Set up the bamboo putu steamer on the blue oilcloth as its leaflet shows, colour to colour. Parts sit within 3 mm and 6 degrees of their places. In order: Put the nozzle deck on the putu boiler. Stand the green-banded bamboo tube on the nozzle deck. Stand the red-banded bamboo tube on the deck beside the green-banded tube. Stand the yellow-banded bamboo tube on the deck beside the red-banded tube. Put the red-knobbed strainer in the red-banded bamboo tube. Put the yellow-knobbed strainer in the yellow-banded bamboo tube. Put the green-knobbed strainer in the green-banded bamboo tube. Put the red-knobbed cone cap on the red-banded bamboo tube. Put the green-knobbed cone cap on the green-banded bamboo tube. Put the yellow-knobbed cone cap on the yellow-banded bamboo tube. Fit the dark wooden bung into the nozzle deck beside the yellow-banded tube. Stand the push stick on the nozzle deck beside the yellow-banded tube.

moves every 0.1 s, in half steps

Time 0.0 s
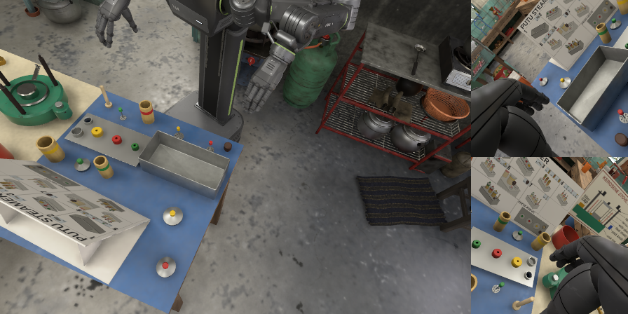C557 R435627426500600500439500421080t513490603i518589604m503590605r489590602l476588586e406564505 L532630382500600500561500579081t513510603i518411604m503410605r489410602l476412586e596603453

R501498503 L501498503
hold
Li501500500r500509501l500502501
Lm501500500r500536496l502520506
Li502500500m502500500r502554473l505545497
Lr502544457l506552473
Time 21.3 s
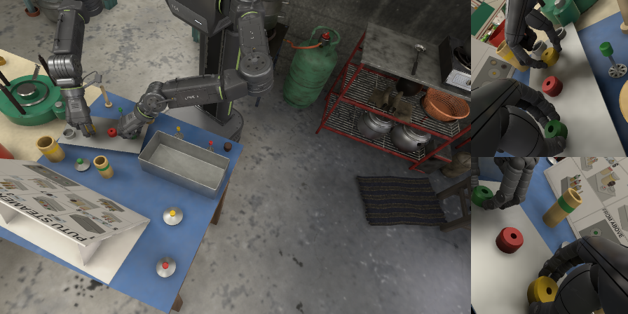C557 R404691388500600500528500404026t513517604i521555605m505558606r492535547l482534543e392635483 L439690385500600500596500527015t513473604i520445605m505445605r491464547l482465542e533625399

R501482503r499501499l500501500 L501484503t502483494i499508497m500510496r500499499
R501486503 L501488503
Rl500501500 Lt503480492i498510497m499511495
Lt503477490i498511496m499513494
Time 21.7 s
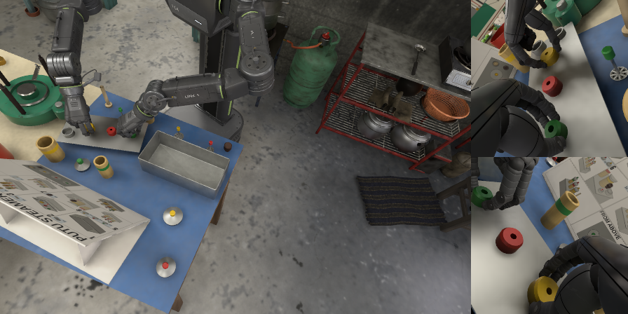C557 R404689387500600500528500404026t513517604i520555605m505558605r491536547l482535543e391634483 L439689385500600500596500527016t513473604i520445605m505445605r491464547l482465542e533624399

Lt503476489i498512496
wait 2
R499478504 L499480504
R499458504 L499460504
R501436506 L499438504
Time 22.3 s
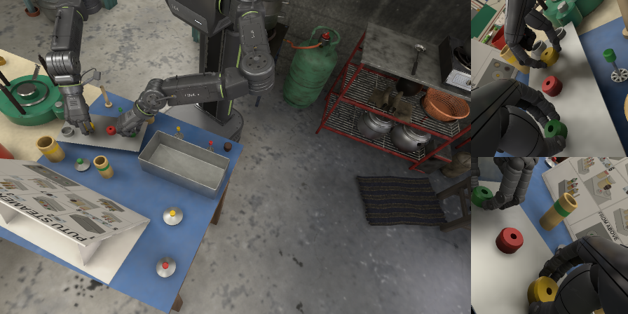C557 R404687387500600500528500404026t513517604i520555605m505558605r491536547l481535543e391633483 L439687385500600500596500527015t513473603i520445605m505445605r491464547l482465542e533623399

R503424507 L501426506
R504418508 L503418507e506464502
R504414508 L504416508e508460503
R505414511e492454504 L505414511
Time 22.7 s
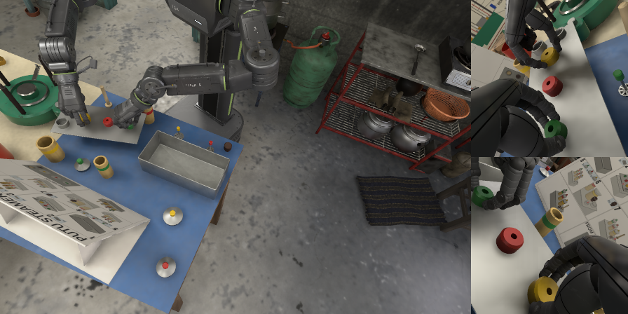C557 R404676388500600500528500404026t512517604i520555605m505557605r491536547l481535543e389627484 L439675386500600500596500527015t513473603i520445605m505445605r491464547l482465542e535618400

R507414515 L508416513
R514418522 L514420522
R522430532 L522432532
R531458543 L531460543
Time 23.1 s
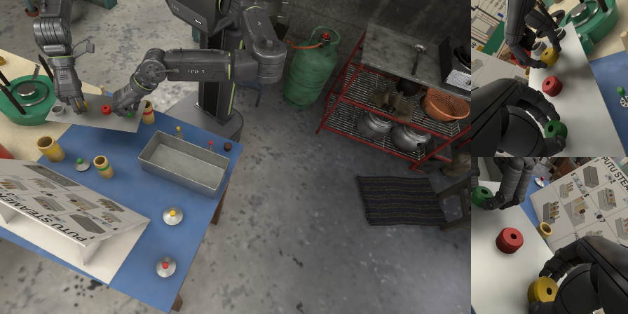C557 R406663390500600500528500404026t512517604i520555605m505557605r491536547l481535543e387620486 L441663388500600500596500527015t513473603i520445605m505445605r491464547l482465542e538612400

R535490551 L536492550
R532518544 L531518543
R522530532 L523530530
R512526518 L512526518
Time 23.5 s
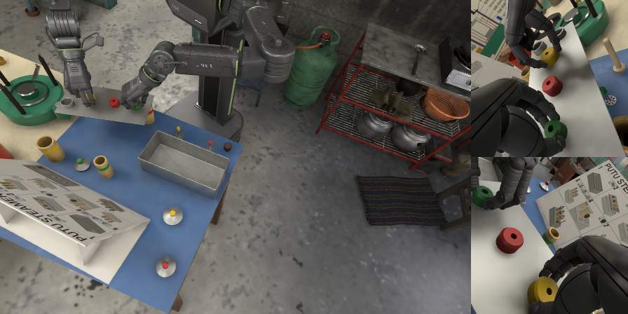C557 R411664397500600500527500404026t512517604i520555605m505558605r491536547l481535543e383619491 L446664394500600500596500527015t513473603i520445605m505445605r491464547l482465542e543613401

hold
hold
hold
hold
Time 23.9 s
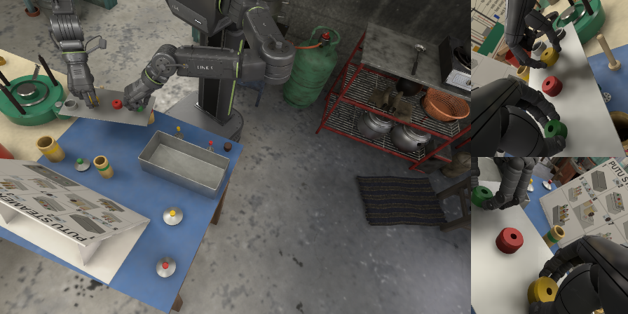C557 R411666397500600500528500404026t512517604i520555605m505558605r491536547l481535543e382620491 L446666395500600500596500527015t513473603i520445605m505445605r491464547l482465542e544614401

L501498503
B500500501
B504504509
B510511525
R503498499 B517518542
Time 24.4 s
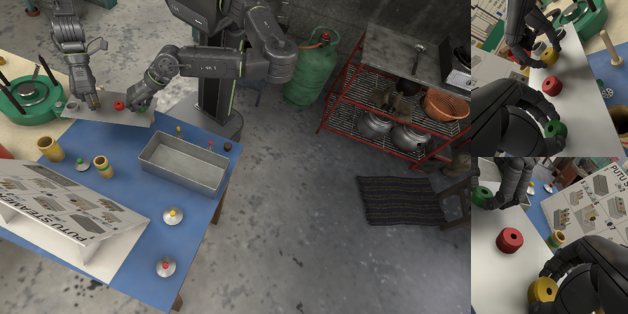C557 R415665393500600499531499405026t512517604i520555605m505557605r491536547l481535543e384620485 L450665392500600499595500530015t513473603i520445605m505445605r491464547l482465542e548614400

B522524556
B525528564
Lt504477490m499514493 B526529567
B525528564
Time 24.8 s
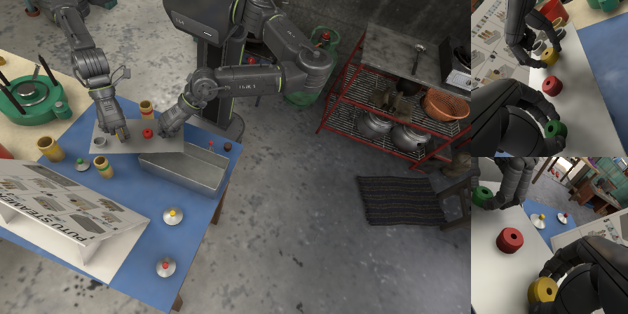C557 R443666365500600500547500412026t512517604i520555605m505558605r491536547l481535543e395620451 L478666370500600500588500547015t513473603i520445605m505445605r491464547l482465542e572614397

B522525557
L498496506 B517519544
Rt502529490i498487496m499484493 B511511527
hold
